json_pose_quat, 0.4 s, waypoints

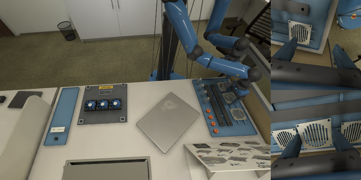R 573 25 812, 1 0 -100, -94 33 0, 79. L 409 114 847, 10 -3 -99, -92 38 -10, 94. Base. Camera 740 -700 1598, -53 19 -83, 42 91 -6
{"right": {"position": [0.573, 0.025, 0.812], "rotation": [0.004, -0.578, 0.816, 0.000], "gripper": 0.079}, "left": {"position": [0.409, 0.114, 0.847], "rotation": [0.032, -0.554, 0.831, -0.040], "gripper": 0.094}, "base": [0.000, 0.000, 0.000]}

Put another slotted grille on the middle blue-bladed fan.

{"right": {"position": [0.557, -0.096, 0.864], "rotation": [0.005, -0.669, 0.743, -0.002], "gripper": 0.069}, "left": {"position": [0.476, 0.093, 0.819], "rotation": [0.000, -0.558, 0.830, 0.000]}}
